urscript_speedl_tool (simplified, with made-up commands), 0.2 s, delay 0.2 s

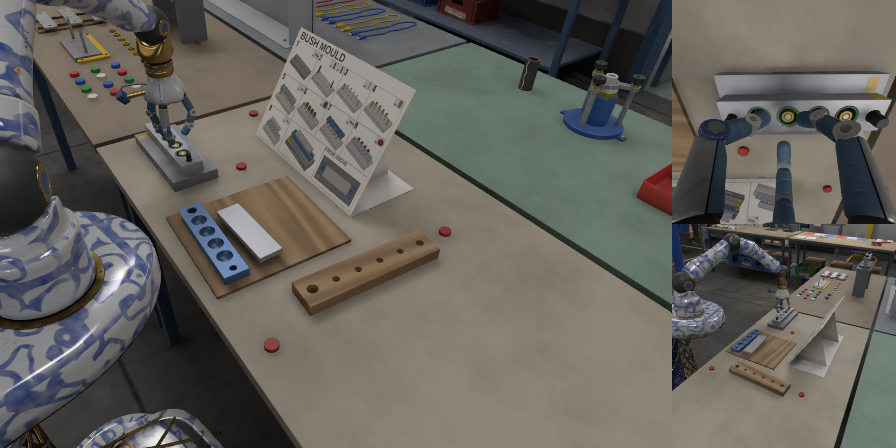R -364 616 1047, 0 100 1, -10 -1 99, 37, tips 0 -27 146, 22 12 147, -24 14 146. Base. Camera 707, 2 64 76, 100 -3 0

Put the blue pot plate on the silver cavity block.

speedl(in_tool([-0.096, -0.162, -0.004, -0.03, -0.02, 0.67]), a=5)
rq_move(89)
set_thumb([0.000, -0.056, 0.001])
set_index([0.052, 0.033, 0.001])
set_middle([-0.049, 0.030, 0.001])
set_base([0.000, 0.000, 0.00])
